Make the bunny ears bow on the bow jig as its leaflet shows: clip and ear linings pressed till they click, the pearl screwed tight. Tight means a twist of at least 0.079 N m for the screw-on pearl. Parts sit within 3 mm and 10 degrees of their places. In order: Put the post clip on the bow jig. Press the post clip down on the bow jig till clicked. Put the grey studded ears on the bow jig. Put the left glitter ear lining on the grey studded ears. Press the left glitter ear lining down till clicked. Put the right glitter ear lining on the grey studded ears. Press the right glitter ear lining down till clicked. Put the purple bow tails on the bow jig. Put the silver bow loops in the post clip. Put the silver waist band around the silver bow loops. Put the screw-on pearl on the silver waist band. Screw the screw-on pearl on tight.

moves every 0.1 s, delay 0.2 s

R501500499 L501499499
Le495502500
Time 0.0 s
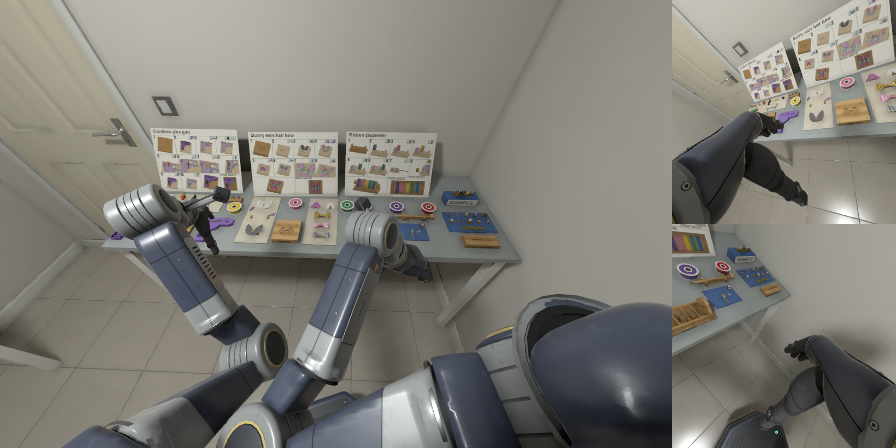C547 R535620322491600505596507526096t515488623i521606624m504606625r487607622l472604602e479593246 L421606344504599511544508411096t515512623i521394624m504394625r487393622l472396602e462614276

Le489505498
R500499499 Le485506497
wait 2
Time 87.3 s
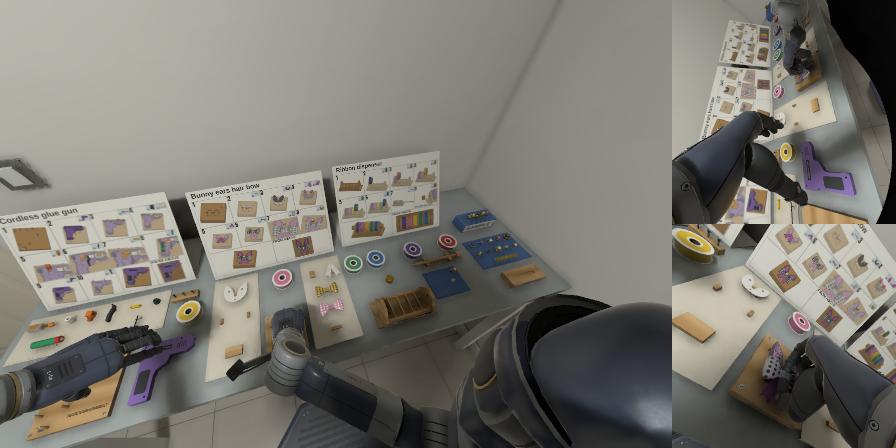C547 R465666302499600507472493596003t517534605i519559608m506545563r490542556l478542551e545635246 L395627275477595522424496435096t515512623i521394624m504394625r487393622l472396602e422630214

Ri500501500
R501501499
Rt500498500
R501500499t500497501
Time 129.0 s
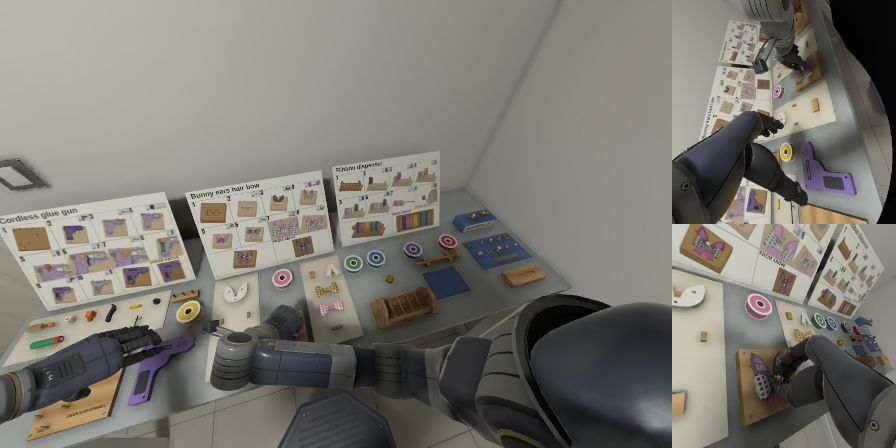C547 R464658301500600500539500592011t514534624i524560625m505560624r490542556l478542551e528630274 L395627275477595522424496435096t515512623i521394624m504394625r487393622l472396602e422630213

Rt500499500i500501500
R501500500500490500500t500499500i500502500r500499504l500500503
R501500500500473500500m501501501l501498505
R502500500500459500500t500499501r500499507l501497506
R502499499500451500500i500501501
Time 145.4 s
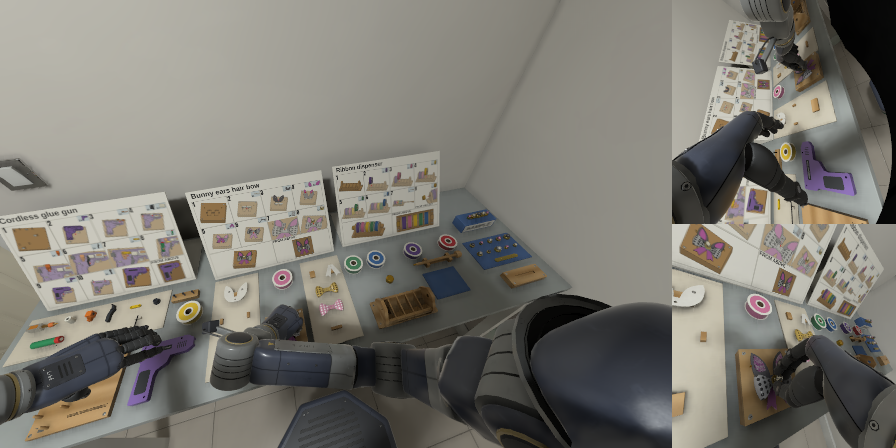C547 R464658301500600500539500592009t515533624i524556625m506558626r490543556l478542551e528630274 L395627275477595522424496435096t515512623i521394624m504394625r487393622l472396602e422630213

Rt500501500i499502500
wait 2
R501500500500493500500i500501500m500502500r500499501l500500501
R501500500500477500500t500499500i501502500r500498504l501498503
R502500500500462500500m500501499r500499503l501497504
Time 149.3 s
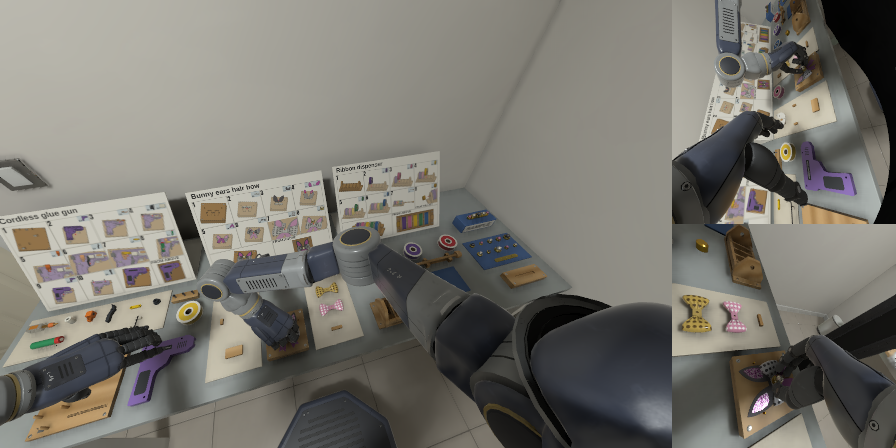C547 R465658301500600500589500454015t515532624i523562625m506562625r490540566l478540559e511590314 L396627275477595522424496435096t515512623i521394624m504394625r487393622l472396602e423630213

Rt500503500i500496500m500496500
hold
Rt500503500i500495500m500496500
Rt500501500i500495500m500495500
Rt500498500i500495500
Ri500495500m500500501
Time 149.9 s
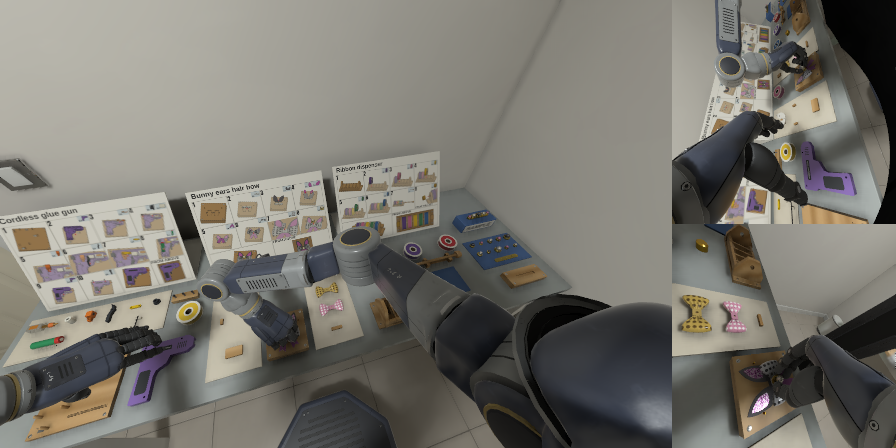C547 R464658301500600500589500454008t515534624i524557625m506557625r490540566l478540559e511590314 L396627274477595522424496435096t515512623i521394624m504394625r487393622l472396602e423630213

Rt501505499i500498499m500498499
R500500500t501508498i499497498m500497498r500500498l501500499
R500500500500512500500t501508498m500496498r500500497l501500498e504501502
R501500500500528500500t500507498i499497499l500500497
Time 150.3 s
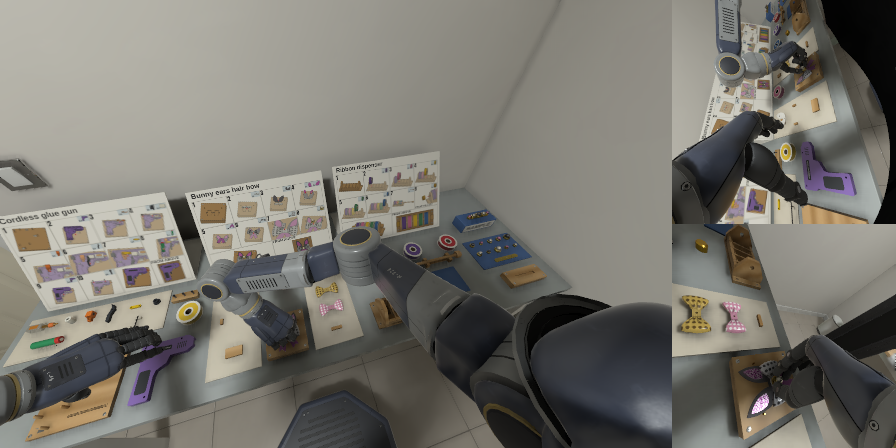C547 R464658301500600500588500452006t515535624i524554625m507557625r490540565l479540559e511590314 L395627275477595522424496435096t515512623i521394624m504394625r487393622l472396602e422630213

R501500500500541501500t501507498i499496499m499494497r500500497e525510508
R501500500500549501500t501508498m499493497r500500497l500500498
R501500500500553500500t501509498l501501498
R501500500500554500500t501510497i499495498m500492497r500501498e548520504
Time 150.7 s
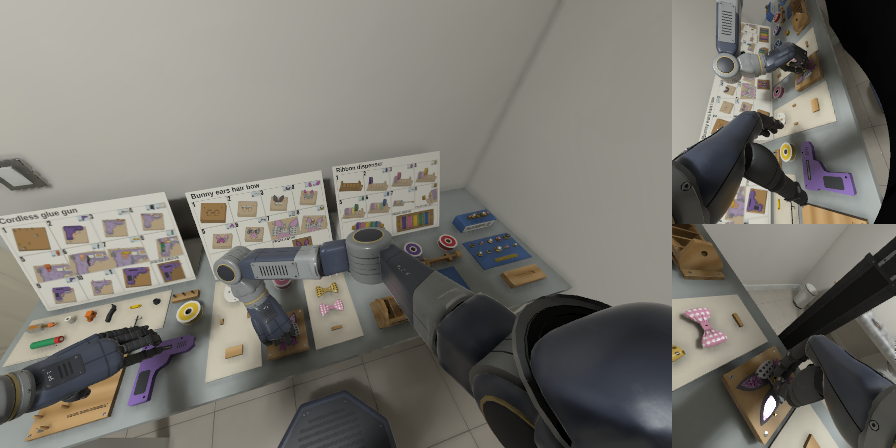C547 R464658301500600500550500414005t515536624i523554625m506557625r490540562l478540556e521594316 L396627275477595522424496435096t515512623i521394624m504394625r487393622l472396602e422630213

R501500500501553501500t502512496i499494498m500491496r500501498l500501498
R501500500501553501500t502513496m499490496
R502501500500554500500t502514496i499493498m499489495r500501498e552524485
R502501500500554500500t502515495i498493497l500500499
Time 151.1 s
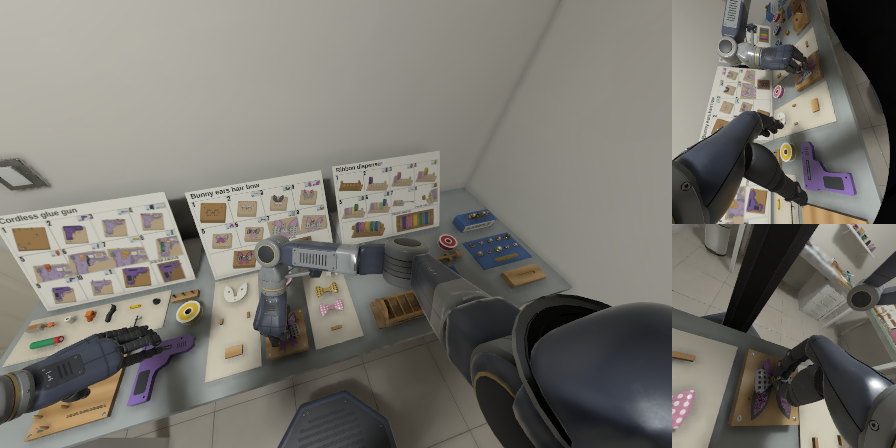C547 R464658301500600500463500407004t515536624i524553625m506557626r490541559l478541554e543604315 L395627275477595522424496435096t515512623i521394624m504394625r487393622l472396602e422630213

R502501500501553500500t502516494i498493497m499488494r500501498
R502501500501553500500t503518494i498492497m499486494l500500499
R502502500501553500500t503519493m499485493
R502502500501553500500
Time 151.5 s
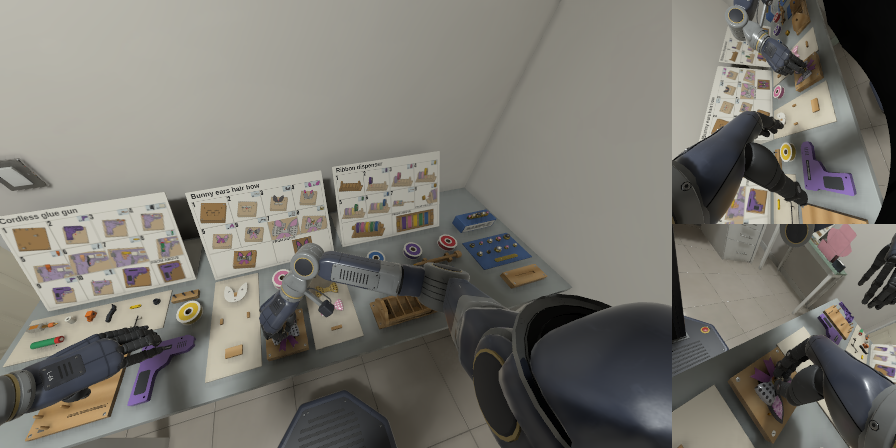C547 R464658301500600500407500463003t514537624i524553625m507558626r490542557l478541552e561614304 L395627275477595522424496435096t515512623i521394624m504394625r487393622l472396602e422630213

R502502499501554500500t504519493i498492497m497484492r499501499l500501499
R502501499501554499500
R501501500501554499500
R501501500501553499500e470521448
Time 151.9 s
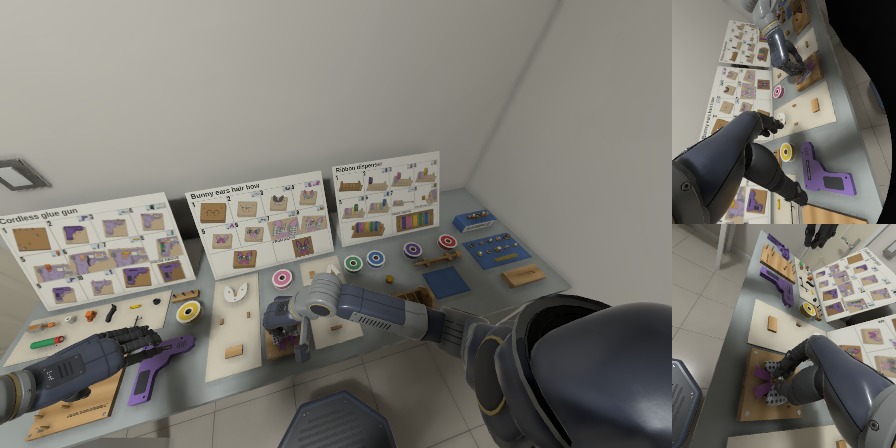C547 R464658301500600500409500541000t514538624i524551625m504554625r490543557l478542552e563628282 L395627275477595522424496435096t515512623i521394624m504394625r487393622l472396602e422630213

R501501500501548499500t504519492m502490494r500500499e473510477
R502501500500541499500
R501502500500537500500t503520492i497491496
R501502500501539500500
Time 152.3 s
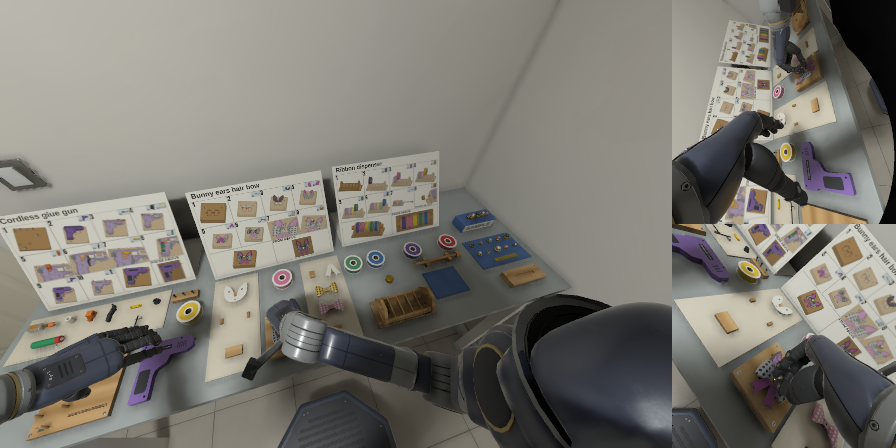C547 R465658302500600499455500589000t516538624i525553625m505553625r490543556l478542551e552633270 L395627275477595522424496435096t515512623i521394624m504394625r487393622l472396602e422630214

R500502500501543499500
R499501500500540499500
R500500500500527500500
R500500500500515500500e484495508
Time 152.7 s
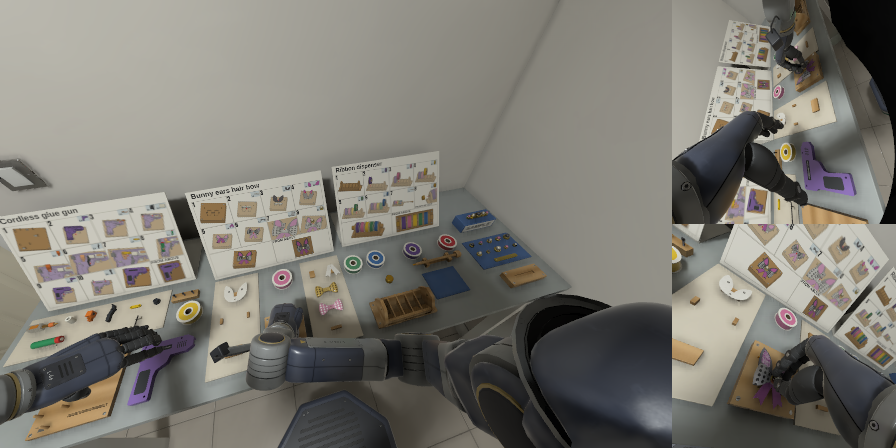C547 R465658302500600500507500600000t516538624i526552625m505554625r490543556l478542551e538630281 L395627275477595522424496435096t515512623i521394624m504394625r487393622l472396602e422630214

R500501500500511500500
R500500500500511500500
R500500500500511500500e489500493
R498500500500511500500e489505478
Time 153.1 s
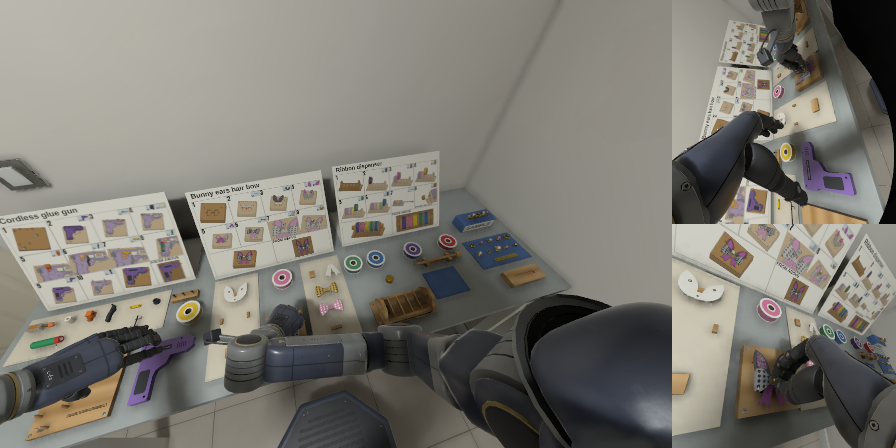C547 R464658301500600500527500596000t515538624i525552625m506554625r490543556l478542551e532628283 L395627275477595522424496435096t515512623i521394624m504394625r487393622l472396602e422630214

R500500500500510500500e490507471
R501501500
hold
hold
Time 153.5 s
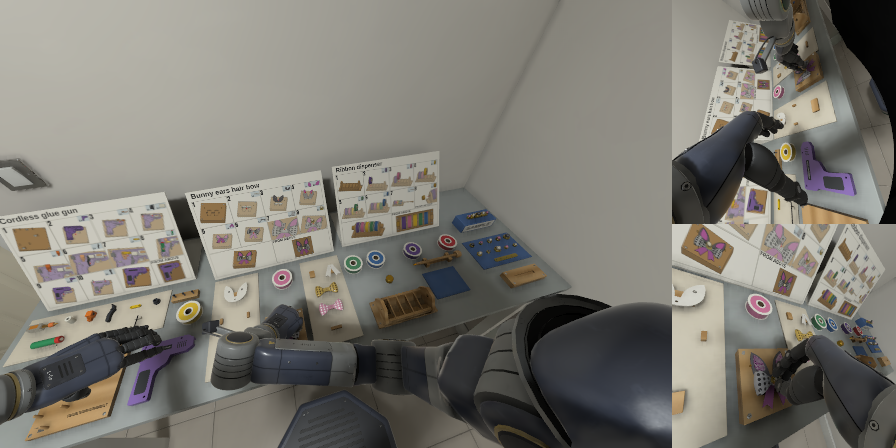C547 R464658301500600500539500592000t514538624i525552625m506555625r490543556l478542551e528630275 L395627275477595522424496435096t515512623i521394624m504394625r487393622l472396602e422630214

Rt503519492m500488494
Rt503516494i497494497m500491495r500500501l501499501
Rt502505498i498501499m500498498r501497503l500499501
Rt501495500i499509500m500505499r500498506l501497505
Rt501493501i499510501m501507500r500499505l500499504
R501500500500500500500t502493501i500510501m501507501r500500504l501499503
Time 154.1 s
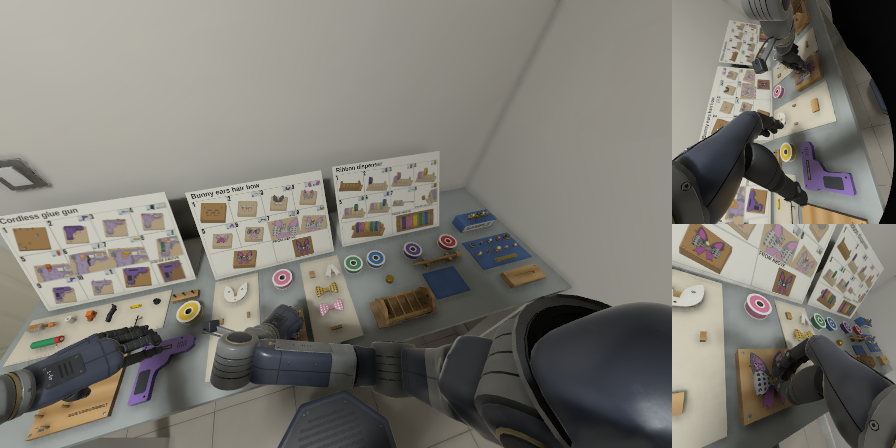C547 R464658301500600500539500592003t514537624i524554624m505556625r490540559l478540553e528630274 L395627275477595522424496435096t515512623i521394624m504394625r487393622l472396602e422630214

Rt502495501i499505501l500500502
Rt500499500i500501500m500501500r500500502
Rr500500502l500500502
R501500499500487500500r500500502
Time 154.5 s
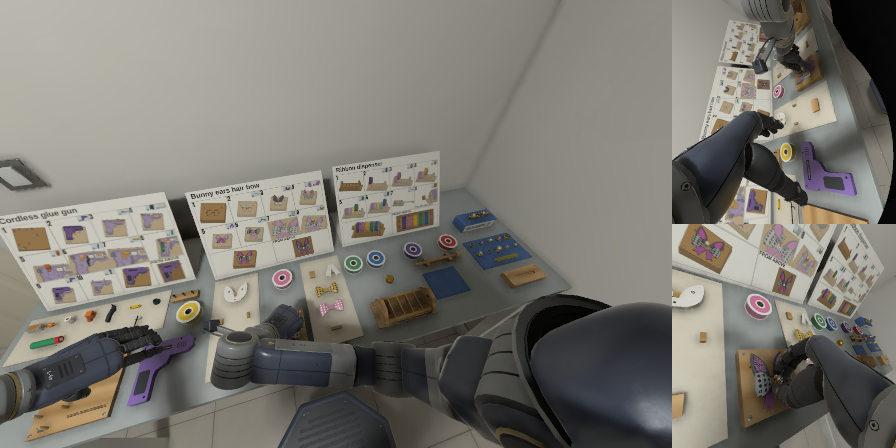C547 R464658301500600500539500592018t516530625i524564626m506563626r490540563l478539557e528630274 L395627275477595522424496435096t515512623i521394624m504394625r487393622l472396602e422630213

R501500500500470500500i500499500r500500502l501500502
R502500500500456500500
R502500499500448500500
R502499498500447501500
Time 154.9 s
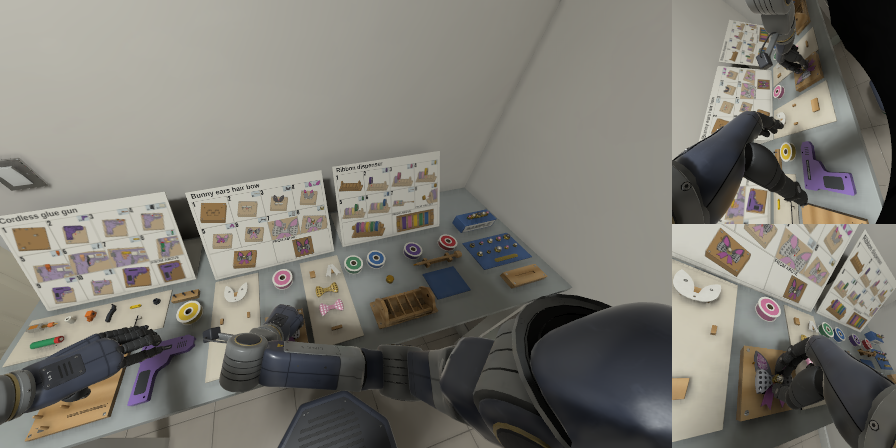C547 R464658301501600500510500599017t515531624i524562626m506563625r490540565l479539559e538633269 L396627275477595522424496435096t515512623i521394624m504394625r487393622l472396602e422630213

R501499499500450501500
R500499500501452501500
R500499500501453501500
R501499500500454501500
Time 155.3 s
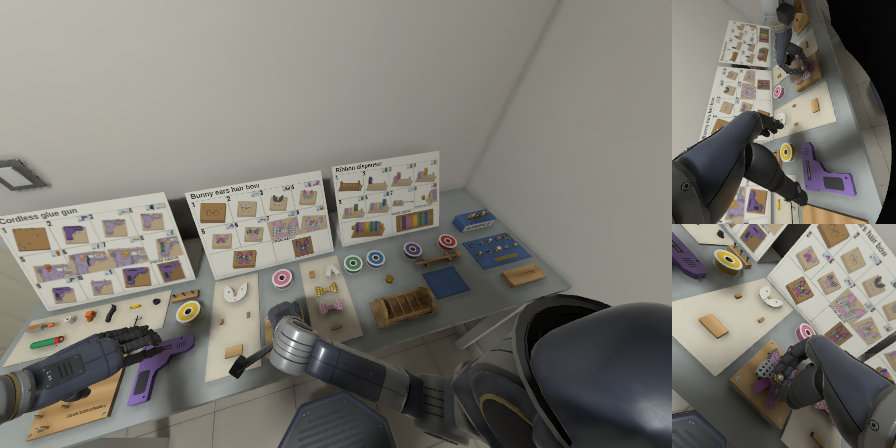C547 R464658301501600499438501578016t515531624i524562626m506563625r490540566l479539559e549635255 L395627275477595522424496435096t515512623i521394624m504394625r487393622l472396602e422630213

R501500500500455501500
R501500500500458501500t500503500i500496500m500497500
R501499500500473501500t500505500i500494500m500495500
Ri500494500
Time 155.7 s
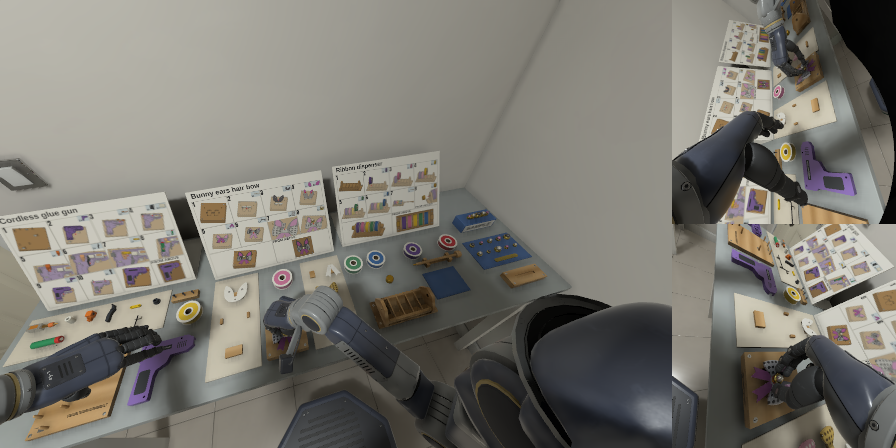C547 R464658301500600501402500521016t515531624i524562626m506563625r490540566l479539559e548635258 L395627275477595522424496435096t515512623i521394624m504394625r487393622l472396602e422630213

Rt500504500i500494500m500495500
Rt500499500i499499500m500495500
Rm500495500
Rt501505499i499495499m500498499
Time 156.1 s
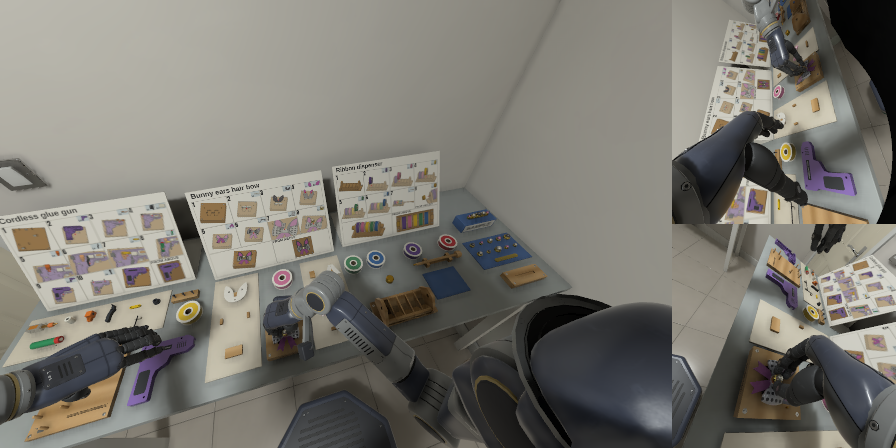C547 R464658302500600501400500506007t515535625i524556626m506557625r490540566l479539559e548635259 L395627275477595522424496435096t515512623i521394624m504394625r487393622l472396602e422630213

Rt501514496i499491497m499495497r500500498l500500498
Rt502521493i498488496m499492495r500500497
Rt502522491i497488495m499490494l501500497
R502500500500501500500t503521492r500500497
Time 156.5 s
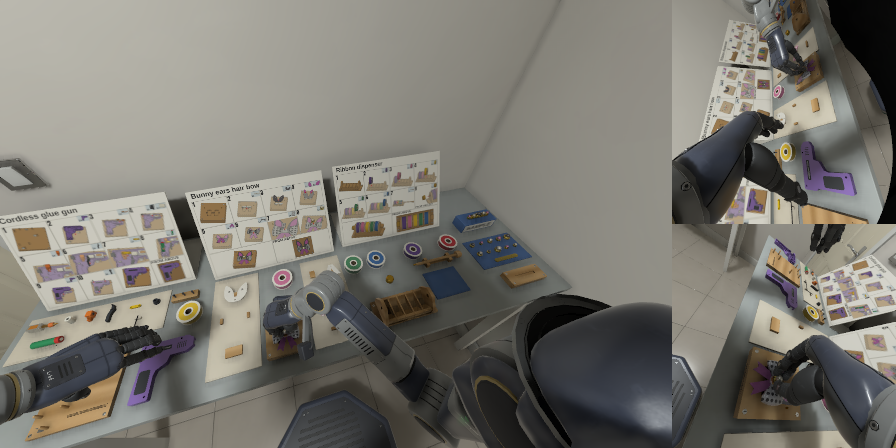C547 R464658302500600501400500506003t515537624i524554626m506556626r490540564l479539558e548635260 L395627275477595522424496435096t515512623i521394624m504394625r487393622l472396602e422630213

R501500500500516499500t503518493i498490496m500490495r500500497l501501498
R501500500500533499500t502513496i498492497m500491496l500500498
R502501499500542500500t503516494i498491496m500490495r500500497l500500498
R502501499500546500500t504518493m499489494l500500498
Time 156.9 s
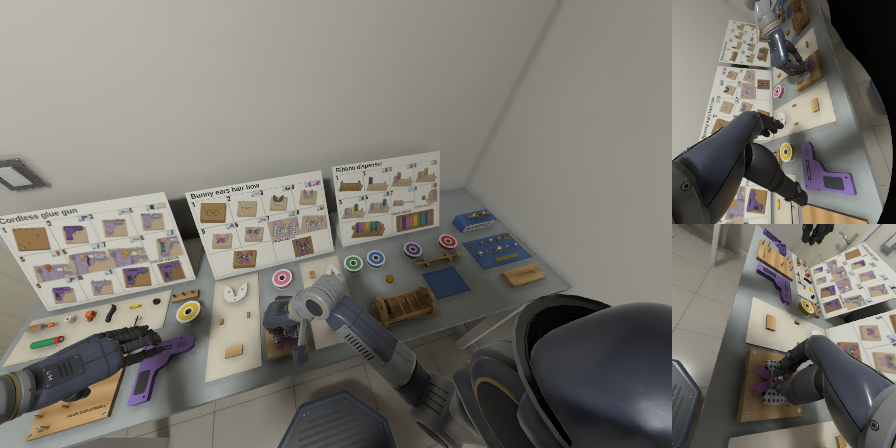C547 R464658302501600500405500530002t514537624i524553625m506557626r490540561l479540555e549635256 L395627275477595522424496435096t515512623i521394624m504394625r487393622l472396602e422630213

R502501499500547500500t505520492i497491496m499487493r500501497l500501498
R502501499500547500500l500501498
R501501500500548499500m499486493r500501498l500501498
R502501500500551499500t507519493
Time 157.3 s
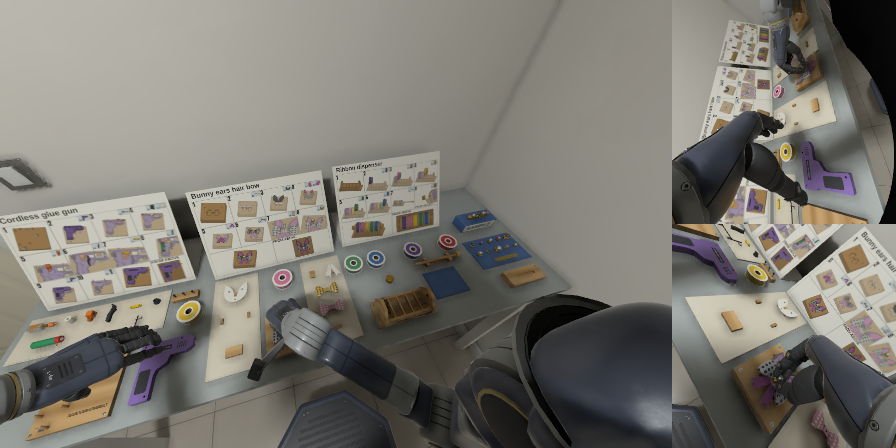C547 R464658301500600500446500584002t512538624i524552625m506558626r490541558l479540553e549635256 L395627275477595522424496435096t515512623i521394624m504394625r487393622l472396602e422630213

R502500500500552499500
R502500500500549499500r499501499l500501499
R502500500500543500500
R502500499500526500500t508520492r499501499
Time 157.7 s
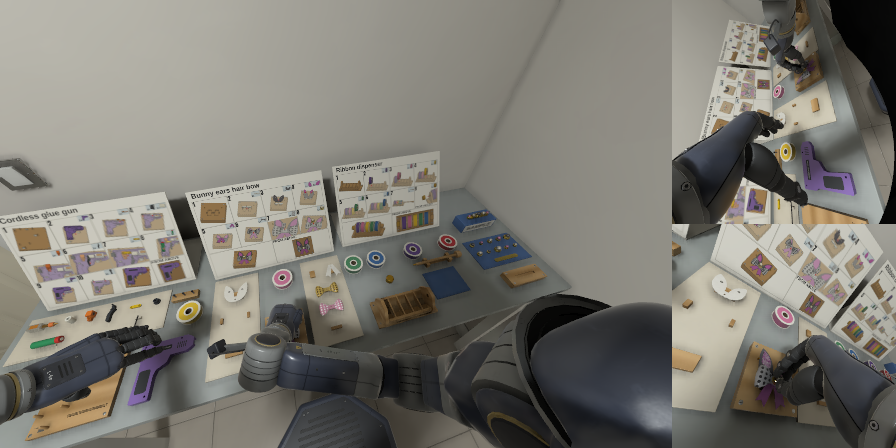C547 R464658301500600501517499599001t512538624i524552625m505556625r490542557l478541551e534632272 L395627275477595522424496435096t515512623i521394624m504394625r487393622l472396602e422630213

hold
hold
hold
Rt507515494i498493497m500491495r500501500
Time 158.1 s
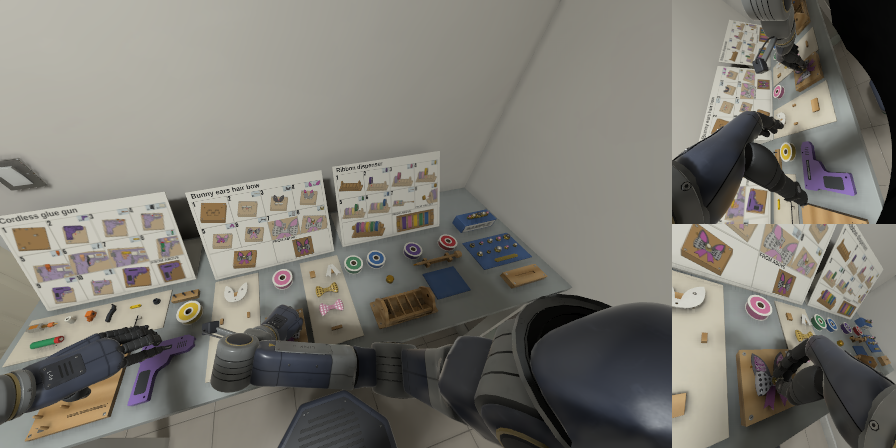C547 R464658301500600501539499592001t512538624i524552625m505556626r490542556l478542551e529630274 L396627275477595522424496435096t515512623i521394624m504394625r487393622l472396602e422630213

Rt502505498i499498499m500497498r500501500
Rt500499500i500501500m500501500r500499500
Rt500498500i500502500m500502500r500499500
Rt500497500i500504500m500504500
Rt501496500i500504500m500505500
R502500499499500500500t502495500i500509500r500500503l500498504
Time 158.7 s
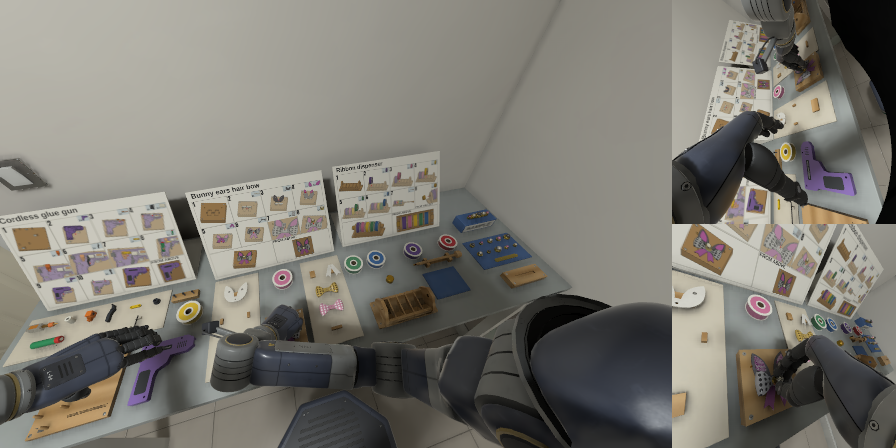C547 R464658301500600501539499592006t511535624i524554625m505558625r490542556l478542551e528630274 L396627275477595522424496435096t515512623i521394624m504394625r487393622l472396602e422630213

Rt503497500i500509500m501502500r500499503l500499503
R501499500500497500500t502499501m501501500r500499507l501498506
R501500500500482500500i500501501l501499503
R501500500500466500500l500500502
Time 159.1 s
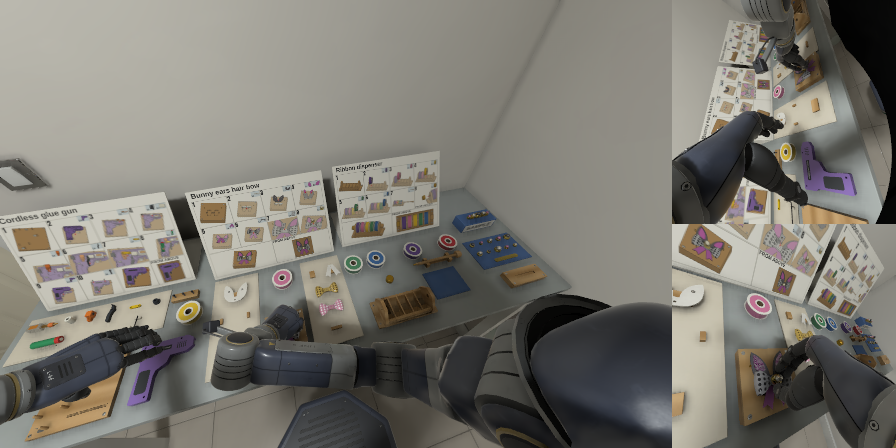C547 R464658301500600500534500594017t514531624i524564625m506562625r490541561l478540555e529630274 L395627275477595522424496435096t515512623i521394624m504394625r487393622l472396602e422630213

R501500499500453500500t501500500r500500502l500500502
R501500499500447500500r500500502
R501499499500448501500r500500502
R501498499500451501500l501500501
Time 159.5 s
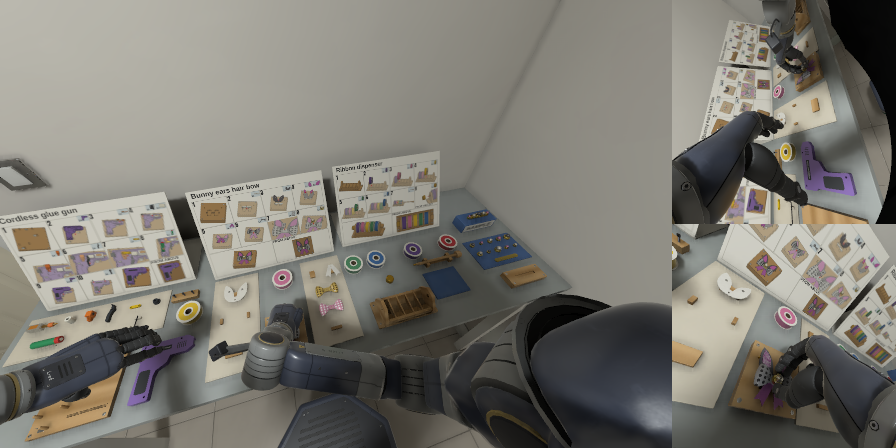C547 R464658301501600499474501597016t515531624i524563626m506562625r490541564l478539558e544634264 L395627275477595522424496435096t515512623i521394624m504394625r487393622l472396602e422630213

R501499500500453501500l501500501
R500500500500453501500
R501499500500454501500l500500501
R501499501500455501500
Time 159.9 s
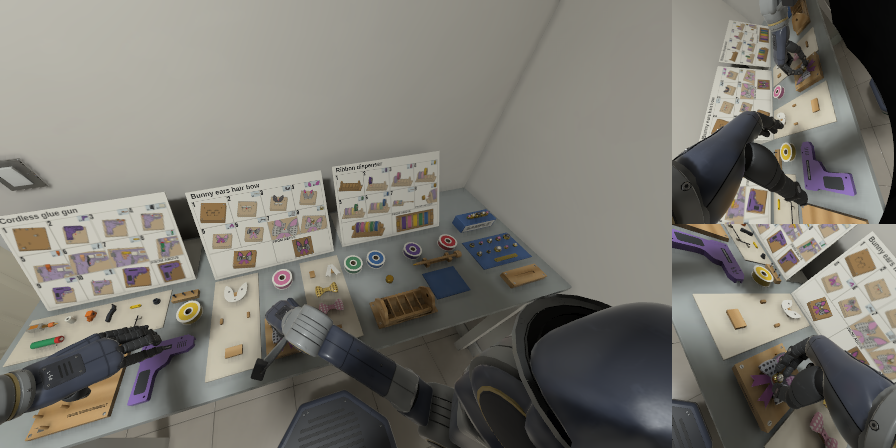C547 R464658301501600500412501548016t515531624i524563626m506562625r490541566l479539559e550635254 L395627275477595522424496435096t515512623i521394624m504394625r487393622l472396602e422630213

R501499500500462501500t500505500i500494500m501495500
R501499500500479501500
R501500499500493501500t500505500i500493500m500495500
Rt500504500i500493499m500495500
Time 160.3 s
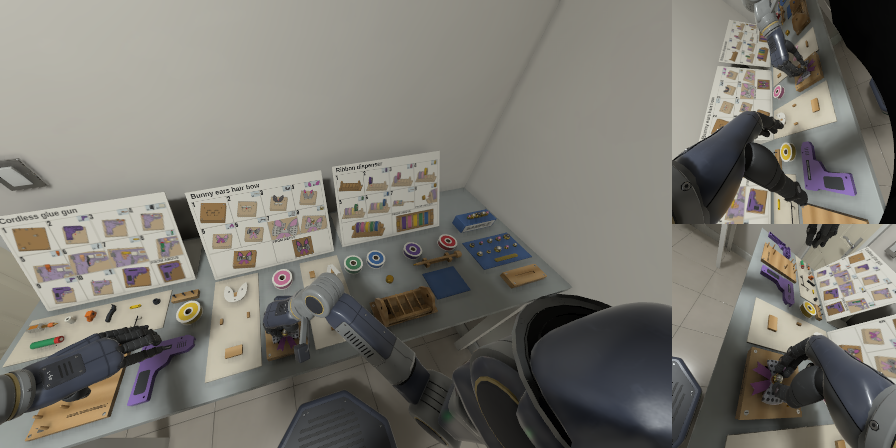C547 R464658302500600500400500506008t515535624i524558626m507558625r490541566l479539560e547635260 L395627275477595522424496435096t515512623i521394624m504394625r487393622l472396602e422630213

Rt500499500i500498499m500495500
Rt500502499i499497499m500499499
Rt501509497i498495498m499496497r500500499l500500499
Rt501510497i499494498r500500498l500500498
R502500499500505500500r500500497l501500497
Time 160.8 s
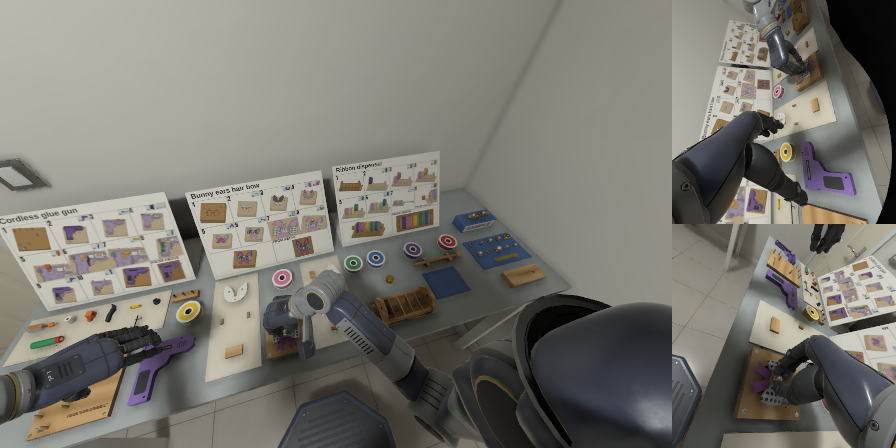C547 R464658302500600500400500505005t515535624i524555626m506556625r490541565l478539559e548635260 L395627275477595522424496435096t515512623i521394624m504394625r487393622l472396602e422630213

R502500499500521499500t501510497i499494498m500495498r500500497
R501500499500536499500t501511497i498494498m500494498r500500497l501501498
R501500499500544500500t502511497i498493498m500493497r500500497l500501498
R502500499500547500500t504512496m500492496r500501498
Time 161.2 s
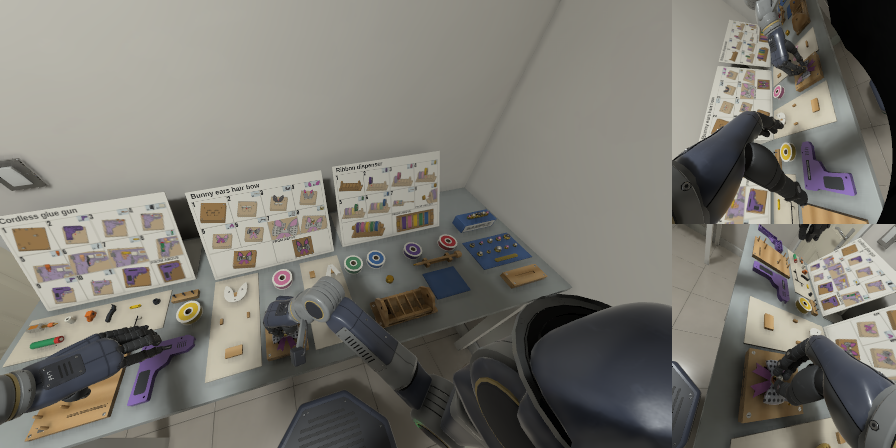C547 R464658301501600500406501534003t513537624i524553625m506557626r490541562l479540556e549635255 L395627275477595522424496435096t515512623i521394624m504394625r487393622l472396602e422630213

R501500500501547500500t505514496i498493498m500490496r500501498l500500498
R501501500501547500500t506514495m499488494r500501498
R502501500500549500500t507515495l500501498
R502501500500552500500t509516495m498487494r500501498
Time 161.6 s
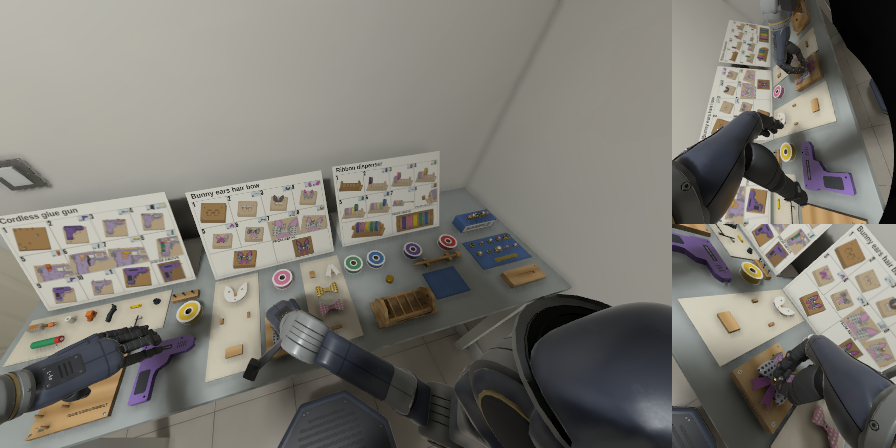C547 R464658301500600500458500591001t510538624i524551625m507558626r490542559l479540554e548635258 L395627275477595522424496435096t515512623i521394624m504394625r487393622l472396602e422630214

R502501500500552499500t510517494i498494497m499486493
R502500500500548499500
R502500500499538499500t511519493i498493497l500500499
R502500499499520500500t507520492i497492496m499488494r500501499
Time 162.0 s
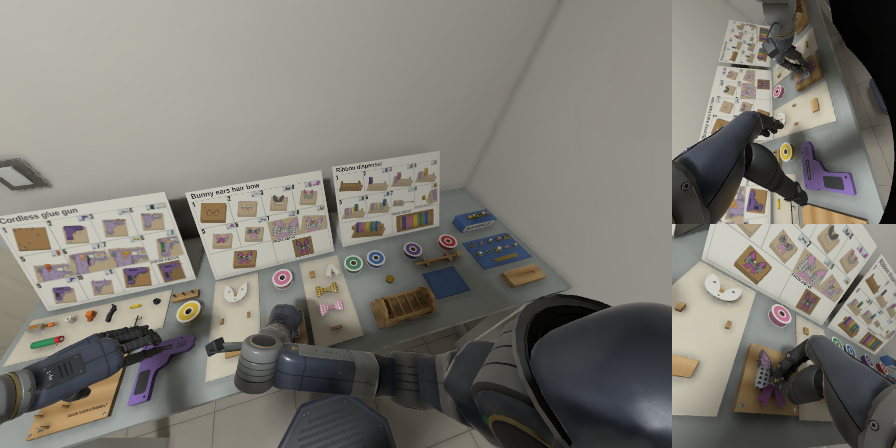C547 R464658301500600501522499597001t510538624i524551625m506557626r490542558l478541553e533632272 L395627275477595522424496435096t515512623i521394624m504394625r487393622l472396602e422630213

R502500499499506500500
hold
hold
Rt506512496i499495498m500492496
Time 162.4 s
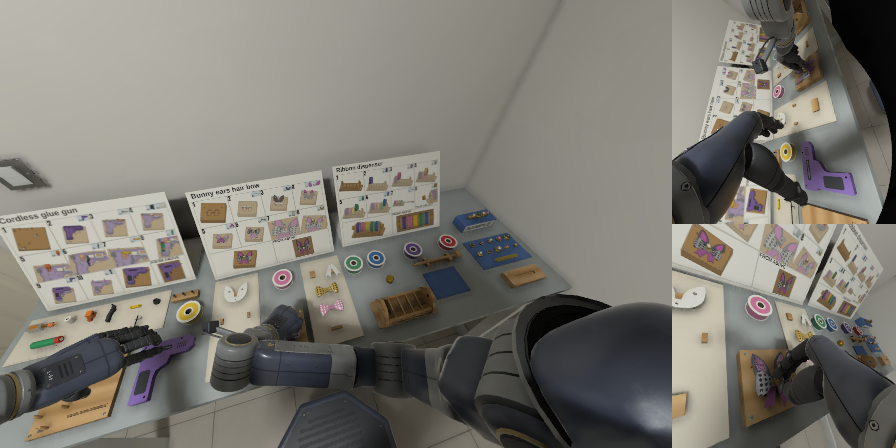C547 R464658301500600501539499592000t508539623i523551624m506558626r490543557l478541552e528630274 L396627275477595522424496435096t515512623i521394624m504394625r487393622l472396602e422630213

Rt501502500i500499500m500499500
Rt500499500i500501500m500501500
Rt500497500i500503500m500503500
Rt500496500i500504500m500504500
Rt502494500i500509500m500506500r500499501l500499501
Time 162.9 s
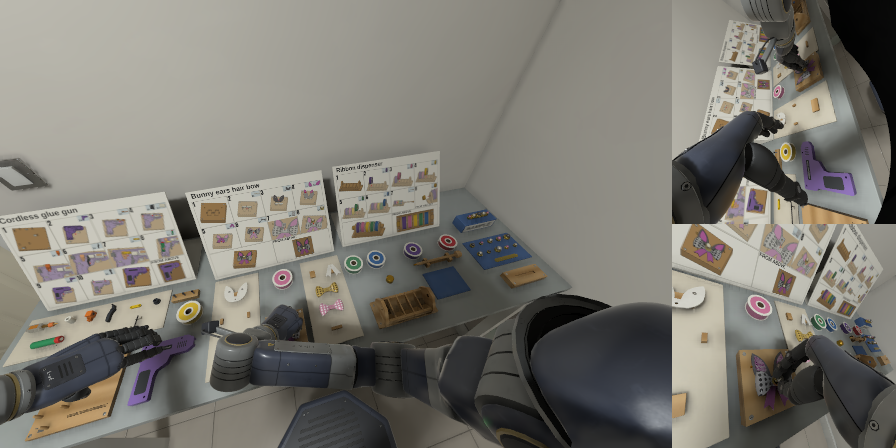C547 R464658301500600501539499592002t508538623i524551625m506558626r490543557l478541552e528630274 L396627275477595522424496435096t515512623i521394624m504394625r487393622l472396602e422630213

Rt504495501i500510501m500503500r500499502l501498503
Rt505497501i500510501r500497504l501498503
Rt505499501i500504501m500499500r500497504l501499505
Rm500499499r500497504
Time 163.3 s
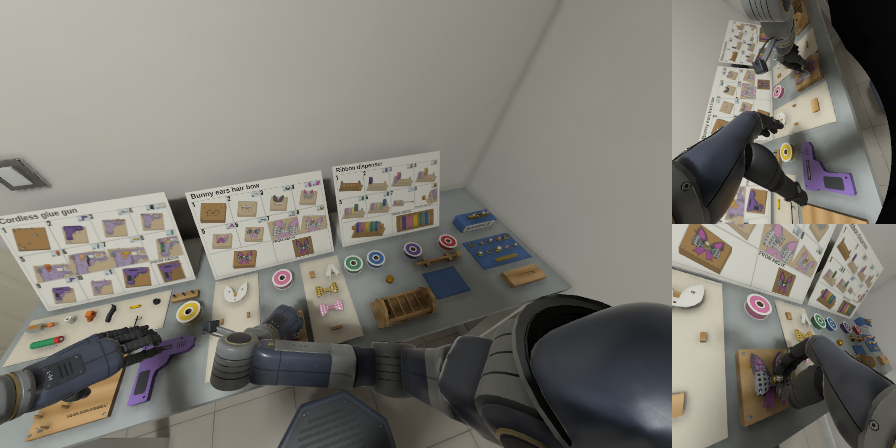C547 R464658301500600500539500592016t511532624i524562625m506563626r490542559l479539554e528630274 L395627275477595522424496435096t515512623i521394624m504394625r487393622l472396602e422630213

R501499500500493500500i500498500r500500502l500500503
R501500500500477500500t501500500r500500502l500500502
R502500499500462500500r500500502l500500502
R502500499500451500500r500500502
